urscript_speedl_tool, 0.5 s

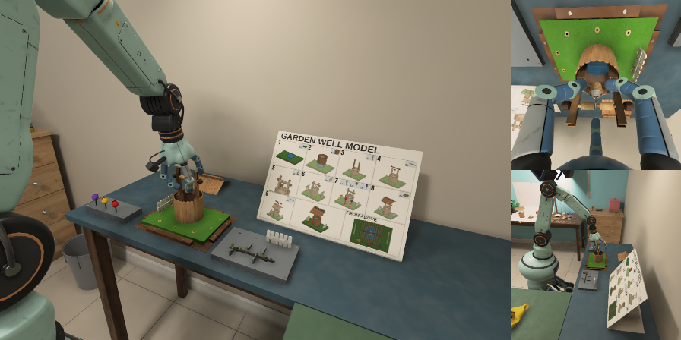R -190 322 663, 12 97 19, -59 -9 80, 66, tips 0 -25 146, 21 12 146, -65 37 147. Base. Camera 454, 2 37 93, 100 -4 0

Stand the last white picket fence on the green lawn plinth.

speedl(in_tool([0.023, -0.018, -0.080, 0.00, 0.01, 0.00]), a=5)
rq_move(136)
set_thumb([0.000, 0.000, 0.000])
set_index([0.000, 0.000, 0.000])
set_middle([0.000, 0.000, 0.000])
set_base([0.000, 0.000, 0.000])
